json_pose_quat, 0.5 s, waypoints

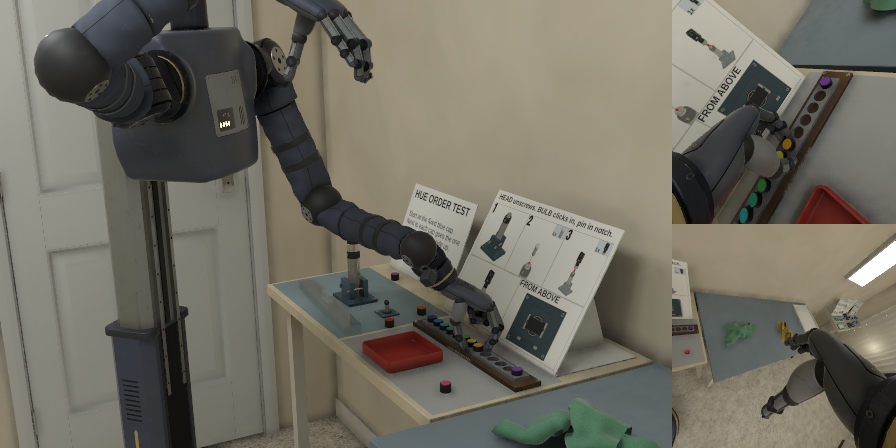R 449 -285 604, 0 0 -100, 100 0 0, 96, tips 15 -12 123, 21 106 124, 4 106 125, -13 107 122, -28 104 102. L 556 152 31, 3 1 -100, -96 -28 -3, 32, tips 15 -24 124, 23 -71 125, 6 -70 125, -10 -41 63, -21 -40 57. Base. Camera 944 -1421 705, -38 89 -25, 92 39 -4
{"right": {"position": [0.449, -0.285, 0.604], "rotation": [0.000, -0.707, -0.707, 0.000], "gripper": 0.096, "thumb": [0.015, -0.012, 0.123], "index": [0.021, 0.106, 0.124], "middle": [0.004, 0.106, 0.125], "ring": [-0.013, 0.107, 0.122], "little": [-0.028, 0.104, 0.102]}, "left": {"position": [0.556, 0.152, 0.031], "rotation": [0.015, -0.801, 0.598, -0.008], "gripper": 0.032, "thumb": [0.015, -0.024, 0.124], "index": [0.023, -0.071, 0.125], "middle": [0.006, -0.070, 0.125], "ring": [-0.010, -0.041, 0.063], "little": [-0.021, -0.040, 0.057]}, "base": [0.000, 0.000, 0.000]}

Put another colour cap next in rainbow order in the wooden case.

{"left": {"position": [0.556, 0.153, 0.041], "rotation": [0.015, -0.802, 0.597, -0.009], "index": [0.023, -0.070, 0.125], "middle": [0.007, -0.070, 0.126], "ring": [-0.010, -0.041, 0.065], "little": [-0.021, -0.040, 0.058]}}
